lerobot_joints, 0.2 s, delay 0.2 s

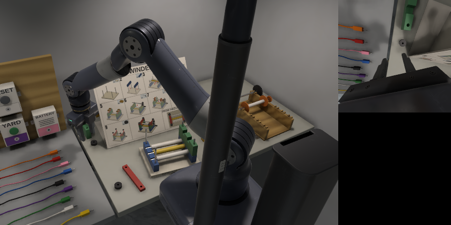R joints -35 55 69 -3 56 8, 508 304 93, 2 -5 -100, 49 -87 5, 42. Torso joints 582. Base. Camera -409 462 851, 71 -39 -59, -46 -89 4
{"j1.pos": -35.3, "j2.pos": 54.9, "j3.pos": 69.3, "j4.pos": -3.4, "j5.pos": 56.3, "j6.pos": 7.6, "grip.pos": 38, "t1.pos": 581.5, "forward.pos": 0.0, "left.pos": 0.0, "turn_left.pos": 0.0}

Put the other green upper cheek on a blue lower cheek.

{"j1.pos": -34.7, "j2.pos": 56.5, "j3.pos": 66.8, "j4.pos": -3.4, "j5.pos": 56.8, "j6.pos": 7.0, "grip.pos": 38, "t1.pos": 581.6, "forward.pos": -0.1, "left.pos": -0.1, "turn_left.pos": 0.0}
